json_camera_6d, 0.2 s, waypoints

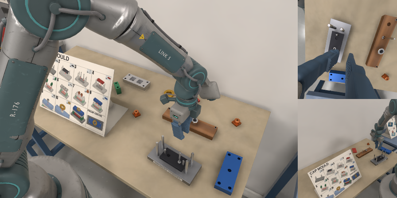R 123 109 757, 6 72 69, 62 -57 55, 22. Base. Camera 758, -6 -72 -69
{"arm": {"position": [0.123, 0.109, 0.757], "rotation": [-0.785, -0.391, 0.481, 0.617, -0.567, 0.545], "gripper": 0.022}, "base": [0.000, 0.000, 0.000]}

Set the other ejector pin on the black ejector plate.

{"arm": {"position": [0.145, 0.020, 0.862], "rotation": [-0.786, -0.395, 0.475, 0.615, -0.579, 0.536], "gripper": 0.022}, "base": [0.001, 0.000, 0.000]}
